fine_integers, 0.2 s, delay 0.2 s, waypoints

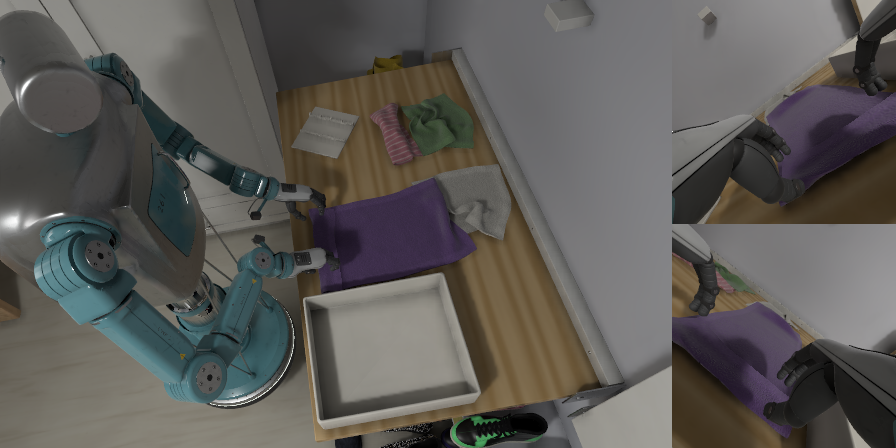R 417 -92 836, 20 14 -97, 98 2 20, 37, tips 15 21 124, 21 73 125, 4 73 125. L 418 84 838, 25 -12 -96, -97 -3 -25, 39, tips 15 -20 125, 21 -74 125, 4 -74 125. Base. Camera 465 -670 1915, 1 55 -84, 98 -18 -11
41748,-9187,83634,21363,22084,3740,3738,1532,2073,12432,2125,7302,12535,387,7320,12550,41836,8446,83826,-21494,21232,-4058,3920,1517,-1962,12457,2097,-7399,12543,409,-7366,12523,0,0,0

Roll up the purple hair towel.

41256,-9096,82134,21530,21369,4070,3839,1532,1973,12432,2119,7247,12531,392,7268,12545,41836,8446,81826,-21493,21245,-4059,3904,1523,-1917,12456,2100,-7363,12544,404,-7429,12529,47,-8,0
